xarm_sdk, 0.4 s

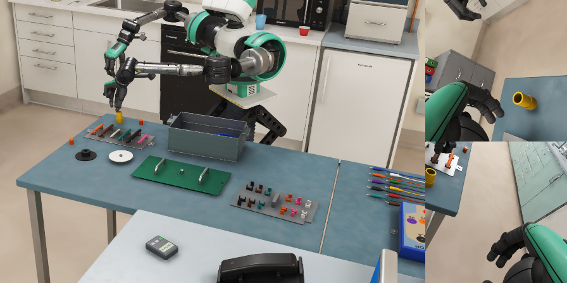R 448 -329 973, 0 1 -100, 97 26 0, 25, tips 15 27 125, 24 67 126, 6 66 125, -10 40 66, -21 39 60. L 584 -40 945, 21 -3 -98, 15 99 0, 32, tips 15 -23 125, 24 -71 125, 6 -70 125, -10 -40 66, -21 -39 59. Base. Camera 1358 1701 1750, -52 -72 -45, -83 56 6
right.set_servo_cartesian([447.6, -329.3, 972.5, -179.8, -0.3, 104.9])
right.set_gripper_position(219)
right.move_thumb(15.0, 26.8, 124.6)
right.move_index(24.0, 66.8, 125.8)
right.move_middle(5.8, 66.2, 125.1)
right.move_ring(-9.9, 39.8, 66.0)
right.move_little(-21.2, 38.9, 59.5)
left.set_servo_cartesian([584.1, -40.3, 944.5, 179.9, 12.4, 171.5])
left.set_gripper_position(286)
left.move_thumb(15.1, -23.1, 124.7)
left.move_index(24.0, -70.6, 125.5)
left.move_middle(6.3, -70.3, 125.0)
left.move_ring(-10.2, -40.4, 65.9)
left.move_little(-21.1, -39.0, 59.3)
base.move(0.0, 0.0, 0.0)

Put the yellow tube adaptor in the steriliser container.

right.set_servo_cartesian([448.4, -329.8, 971.9, -179.7, -0.4, 104.9])
right.set_gripper_position(220)
right.move_thumb(15.0, 26.4, 124.6)
right.move_index(24.0, 67.6, 125.8)
right.move_middle(5.8, 66.1, 125.1)
right.move_ring(-10.0, 39.8, 66.2)
right.move_little(-20.9, 38.9, 59.5)
left.set_servo_cartesian([585.1, -40.8, 943.8, 179.9, 12.4, 171.5])
left.set_gripper_position(287)
left.move_thumb(15.2, -22.4, 124.7)
left.move_ring(-10.3, -40.5, 65.8)
left.move_little(-20.8, -38.8, 59.3)
base.move(-19.7, 26.6, -6.3)
